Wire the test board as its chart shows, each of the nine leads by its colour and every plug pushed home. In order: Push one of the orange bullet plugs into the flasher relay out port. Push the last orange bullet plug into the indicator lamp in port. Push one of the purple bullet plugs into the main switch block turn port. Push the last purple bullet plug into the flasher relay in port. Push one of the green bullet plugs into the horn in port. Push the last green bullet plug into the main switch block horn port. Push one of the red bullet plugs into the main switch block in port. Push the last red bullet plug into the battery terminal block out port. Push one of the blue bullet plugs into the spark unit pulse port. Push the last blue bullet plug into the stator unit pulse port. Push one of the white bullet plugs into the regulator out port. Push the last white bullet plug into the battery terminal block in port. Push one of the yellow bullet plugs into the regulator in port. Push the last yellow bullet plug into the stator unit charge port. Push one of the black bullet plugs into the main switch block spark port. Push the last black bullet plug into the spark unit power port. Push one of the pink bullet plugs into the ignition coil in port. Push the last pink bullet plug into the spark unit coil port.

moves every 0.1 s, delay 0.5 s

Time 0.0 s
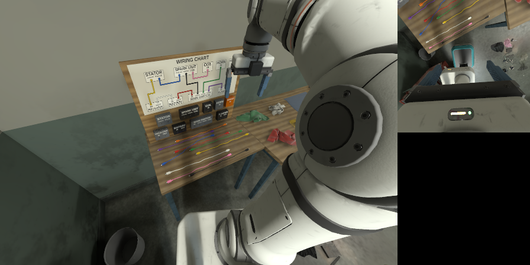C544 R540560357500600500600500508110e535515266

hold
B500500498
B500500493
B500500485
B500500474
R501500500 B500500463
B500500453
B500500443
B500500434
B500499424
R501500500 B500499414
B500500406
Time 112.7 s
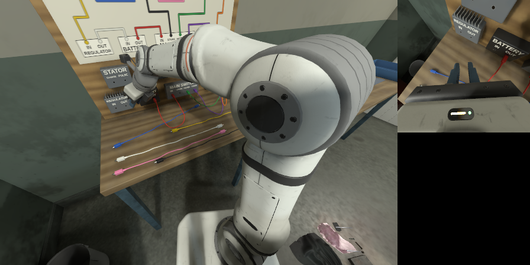C544 R432575367442577527541500591020e524516280

R495511487500481499500
R495511487500481499500
R495511487500481500500
R495512486499481500500
R495511486499481499500
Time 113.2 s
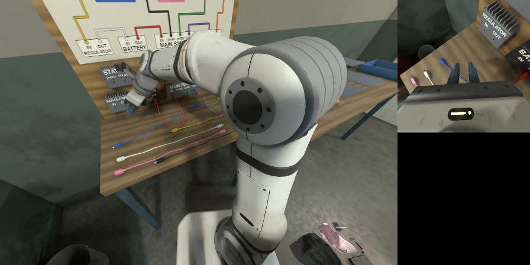C544 R429580360437578505508499600020e521517283

R496511487500481499500
R496511487500481500500
R495512486500481500500
R492515484500482500500
R490518483500484500500
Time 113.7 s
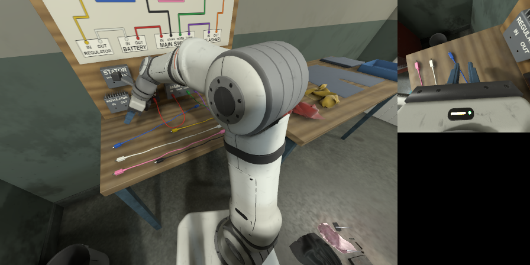C544 R426586353440578484474500597020e517519289

R488518485500489499500
R489515489500494499500
R493508493
hold
hold
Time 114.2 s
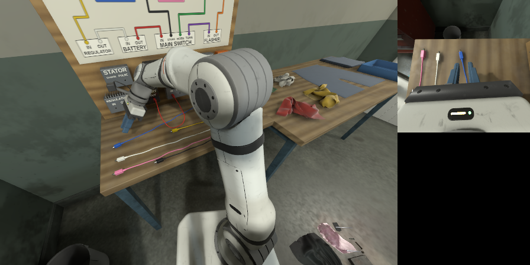C544 R423593345448578466444499583020e511522295

hold
R496507497500499500500
R492515494500498500500
R490519493500498500500
R491516494500498500500
R494512495
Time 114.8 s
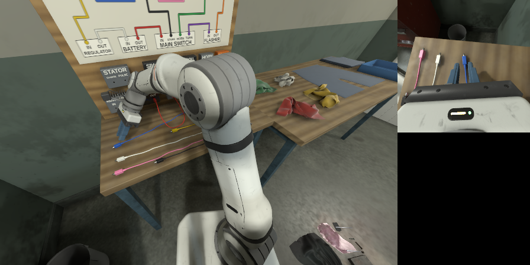C544 R420598341452579462437500578020e507524298

R496509497
R498505498
R499503500
R499503499500500500480
hold
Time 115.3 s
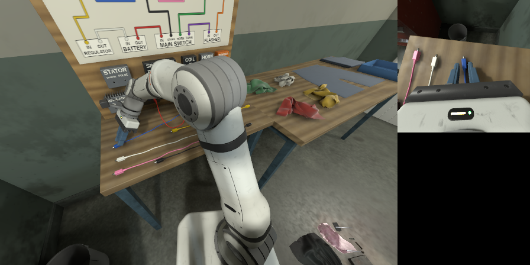C544 R416605339453579460435500576020e503526299

hold
hold
R498502501
R501493503500501500500
R502483504500502500500
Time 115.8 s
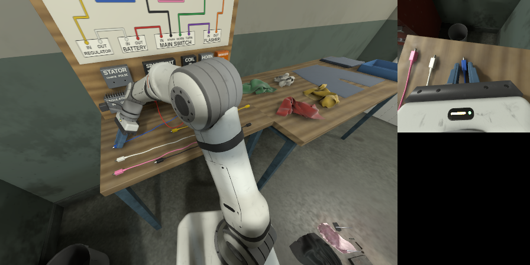C544 R415606338453579460435500576017e503526299

R497476498500507501500
R489477490500512501500
R480483482500516500500
R476488479500518500500
R473491477500519500500
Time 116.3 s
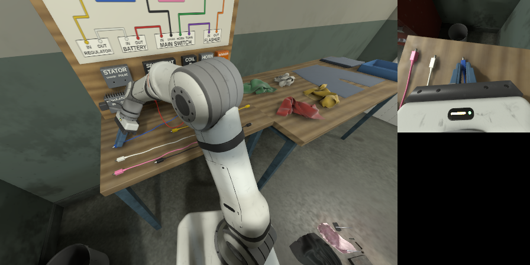C544 R416605339453579460435500576011e503526299

R473491477500520501500
R473491477500520501500
R474490477500520500500
R475481478500518501500
R476470480500515502500
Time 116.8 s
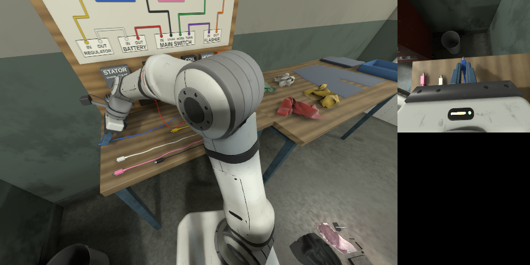C544 R408596332445579473456500590011e507522291

R483457485500509504500
R488448490499504505500
R492443494499501505500
R492443495500500505500
R492444494500500505500
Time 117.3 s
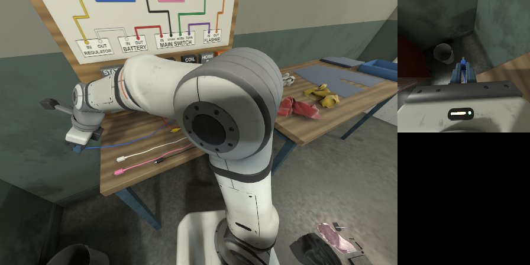C544 R393587319438578495491500600011e509519280

R493444494499500505500
R492443494499500505500
R493443495500500505500
R494443497500501506500
R499445500500503506500
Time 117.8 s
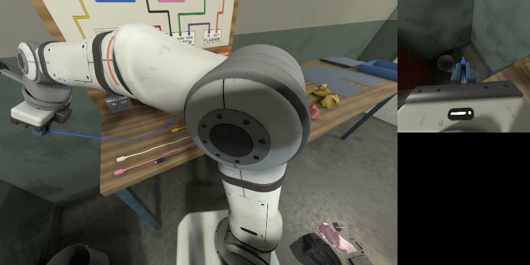C544 R388562315432573497495500600011e512518277

R510452509500508505500
R521462518500514503500
R531477526500518502500
R535491530500519501500
R537500532500520500500
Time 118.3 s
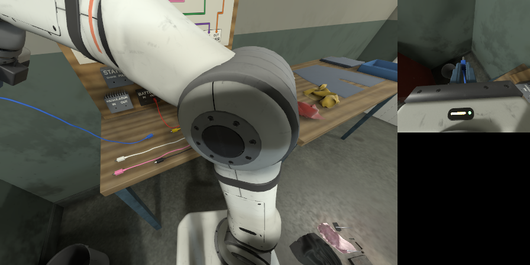C544 R385532313425566497496500600011e510519277

R538503533500520499500
R539505532500520499500
R540505532500520499500
R539504531500520499500
R539504531500520499500
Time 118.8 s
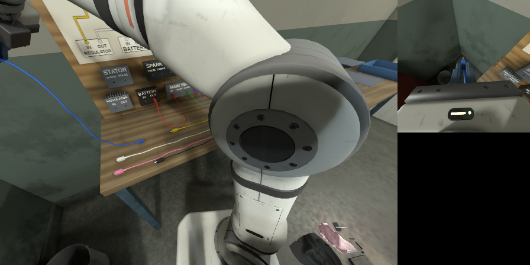C544 R398519324424563517522501597011e517517275

R540505531500520499500
R540505532500520499500
R540507533500520499500
R541509534499520499500
R540516536498518498500
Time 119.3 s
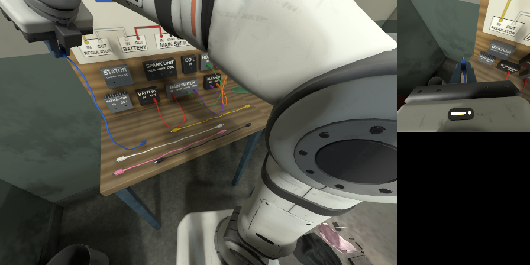C544 R418521341436564542555501584011e529515269

R536523538498516498500
R529532538497512497500
R523538537496508497500
R517543535495504496500
R513545533494502496500
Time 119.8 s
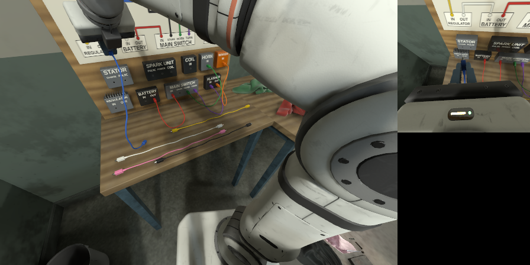C544 R439525358454565561580501560011e534515266

R509544533494501497500
R507543533495500497500
R502534532496500498500
R497523531497500499500
R493513527
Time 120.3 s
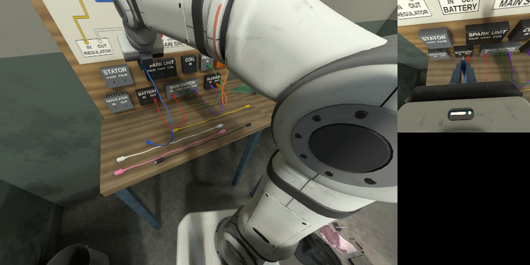C544 R452543377467571562588500547011e531515270

R492506521
R494501511
R498500504
hold
hold
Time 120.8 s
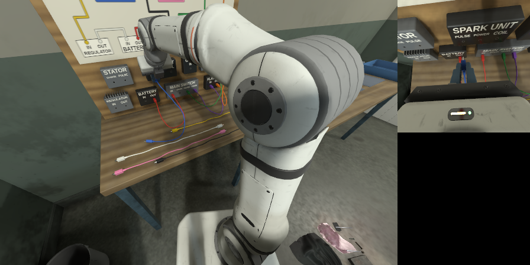C544 R453561393470577556589501546011e524517282

hold
R498499504
R496498508
R496499511
R496499510
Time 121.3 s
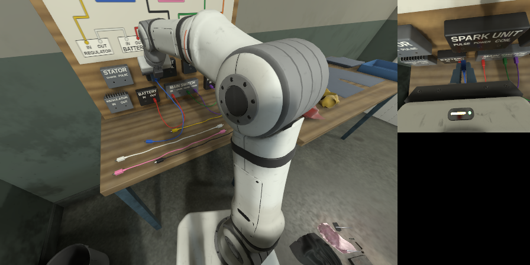C544 R451561397470577556589501546011e520518287

R496499509501500500500
R496500508
R496499507501500500500
R496501510
R495501510502500501500
R495501511
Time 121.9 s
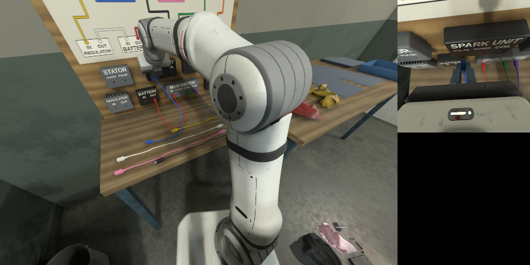C544 R449561401470577556589501546011e518519291

R498501504501500500500
R501500500500500500500
R501500499500500500500
hold
hold
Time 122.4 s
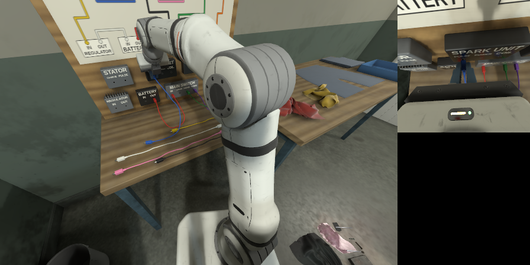C544 R448561404470577556589500547011e516521294

R499501504501500500500
R497501508502500501500
R496501509
hold
R498501506502500500500
R499501504501500500510
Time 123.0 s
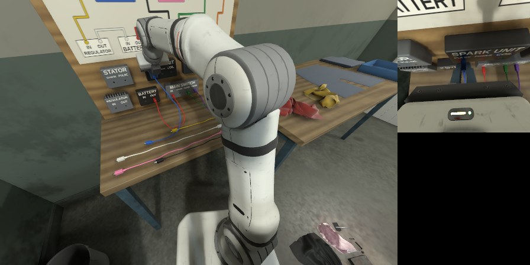C544 R448561404470577556589500546011e517521294

R499501503501500501509
hold
R500499499501500500500
R501498498
R504493492
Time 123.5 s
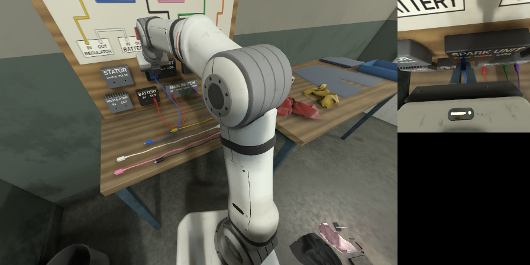C544 R447561405471578556589500546011e516521295

R509487483500498500500
R513486472500492500500
R516490466500486500500
R517495463500482500500
R515499465499480500500
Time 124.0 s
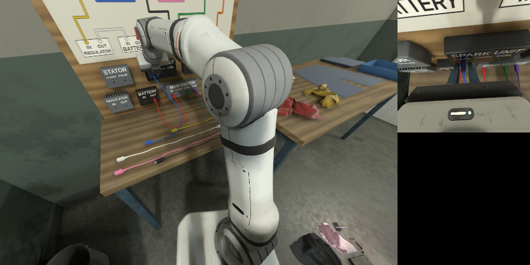C544 R447561405471577556589500546020e516521294

R513502467499480499500
R512505468499480499500
R510508469499480500500
R508512471499480500500
R504516473500480499500
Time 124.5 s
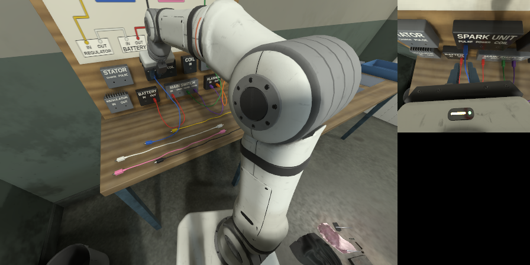C544 R454556391461577551579500561020e525517282

R502519474500480499500
R500523475499480499500
R499527476499480499500
R497529477500480499500
R497529477500480500500
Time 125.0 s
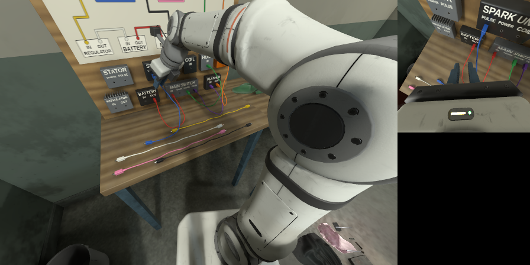C544 R460559375446577534553500585020e532515271

R497529478500481500500
R497529478499481499500
R497529477499480499500
R497529477500480500500
R494531478500482500500
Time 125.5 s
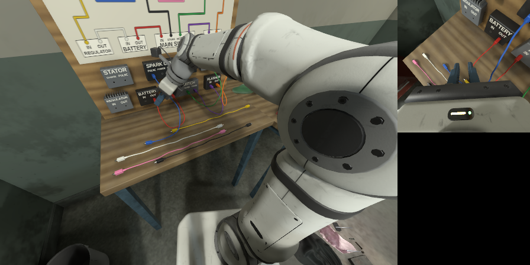C544 R460571362439578513520500598020e533515270

R490530480500485499500
R487526485500490499500
R487518491500495500500
R492510496
hold
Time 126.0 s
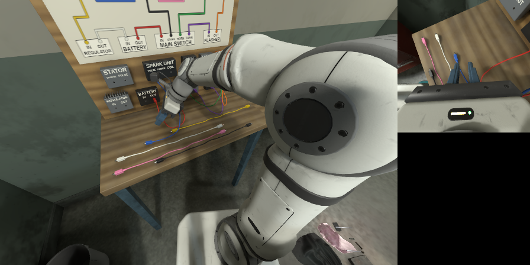C544 R458587350439578491485500599020e531515274

hold
hold
R495507499500499500500
R489514497500498500500
R486518497500498500500
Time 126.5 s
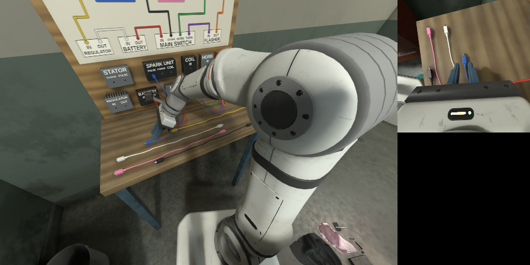C544 R453598343441579481470500595020e528516279

R488516497500498500500
R492512498
R495509499
R498506499
hold
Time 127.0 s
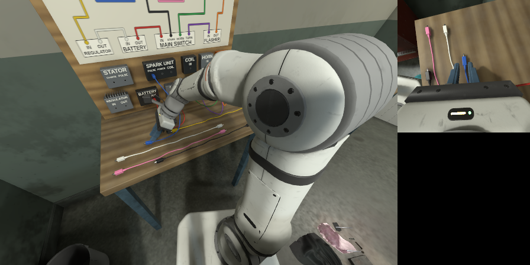C544 R451601343441579481469500595020e527516280

R499503500500500500480
hold
hold
hold
hold
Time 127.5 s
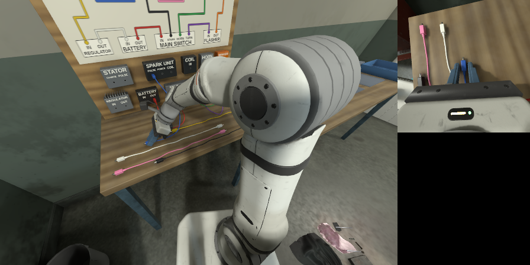C544 R447606342441579480467500594020e524517284

hold
R500498502
R504489503
R505478506500504500500
R502470511500511500500
R496471515500516500500
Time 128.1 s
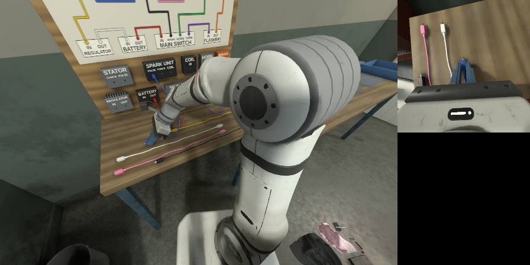C544 R447606342441578479467500594011e524517284

R492475515500518500500
R489480515500518501500
R488481515501518501500
R489482515501519500500
R490482514500519500500
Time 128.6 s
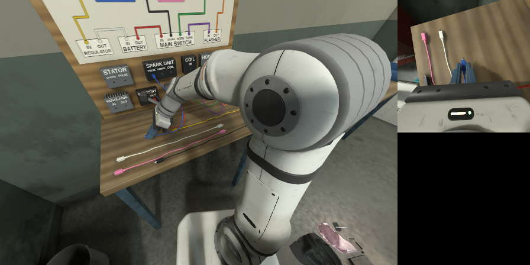C544 R448597345440579485477500597011e526516280

R490482514500519501500
R490483515500519501500
R490483515501519500500
R490483514500518500500
R490482514500518500500
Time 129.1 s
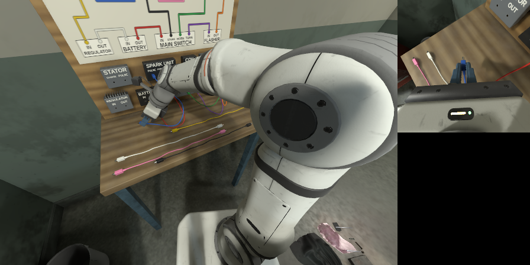C544 R442587353438579506509500600011e528515276

R490483514500519500500
R491483514501519501500
R491482514501519501500
R491482514500519501500
R491482514500519500500
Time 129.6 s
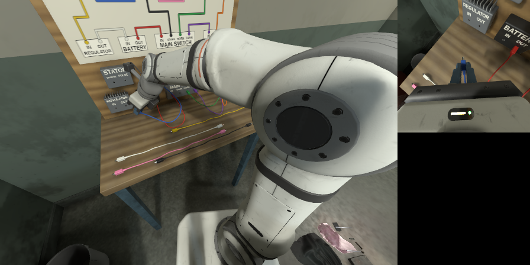C544 R437578360443578526541500591011e528515274

R491482515500519500500
R490482517500519501500
R488486520500517501500
R487488523501514501500
R487493524501510500500
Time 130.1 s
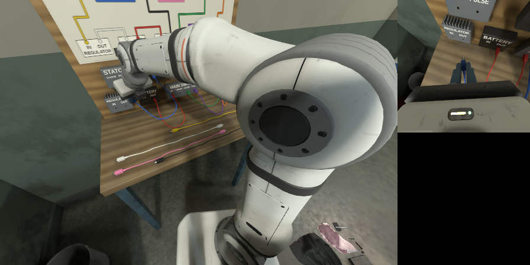C544 R432568368456578545571500570011e524516277

R489497522500506500500
R492500515
R497500507
hold
R500499500
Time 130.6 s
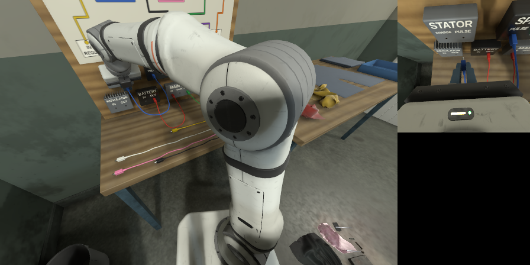C544 R426561378469577555587500549011e516518283

hold
hold
hold
hold
hold
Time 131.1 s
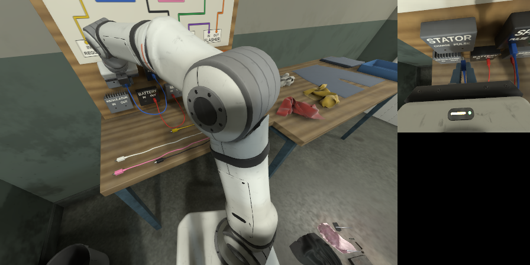C544 R424561383471577556589500546011e510521288

R499499504
R497498509
R496499511
R495500510
R496500508501500500500
R496500508
R496500508501500501500
R496500509
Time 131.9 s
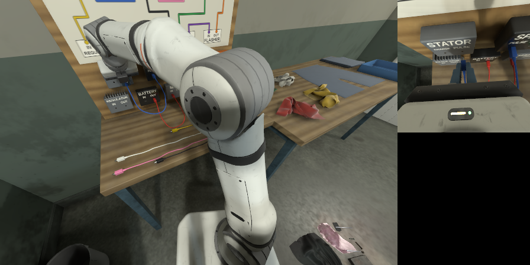C544 R423561385471578556589500546011e509521289

R495500510502500501500
R495500511
R498500506501500500500
R501500500500500500500
R502500499
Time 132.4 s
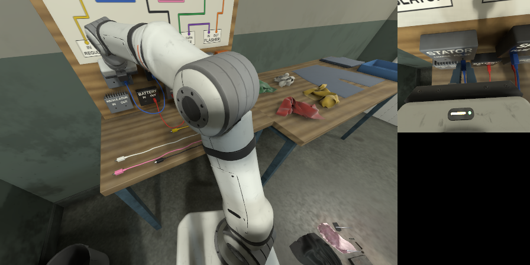C544 R421561389470577556589500546011e506523293

hold
hold
R499500504501500500500
R497501508502500501500
R496501509
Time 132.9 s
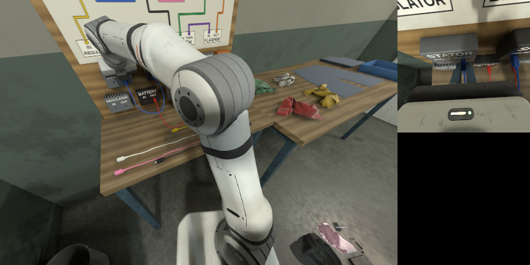C544 R421561390470577556589500547011e505524294

hold
R498501506501500501500
R499501504501500500510
R499501503501500500509
hold
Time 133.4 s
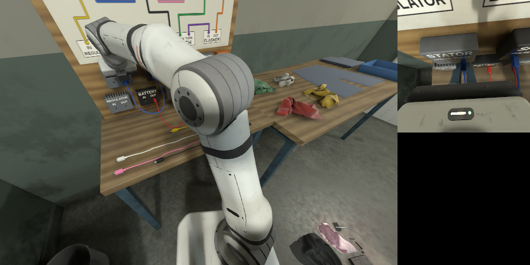C544 R420561391470577556588500547011e505524295

hold
R501499499
R505492492
R509487483500498500500
R513487473500492500500
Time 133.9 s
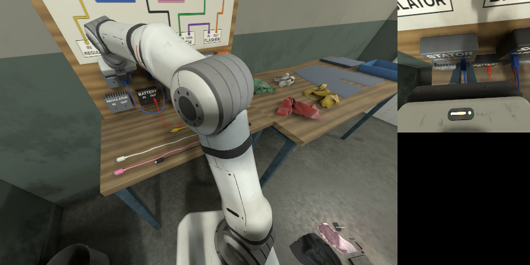C544 R420561390471578556589500546016e505524294

R515490466500486500500
R516494465500482500500
R515498467500481500500
R514502469499480499500
R512504469499480499500
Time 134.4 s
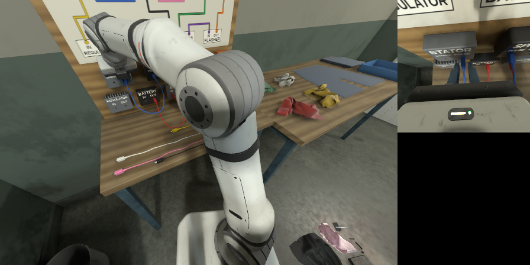C544 R423558386469577556588500548020e507522292

R510506470499480500500
R509509470499481500500
R507512471500481499500
R505515473500480499500
R504519475499480499500
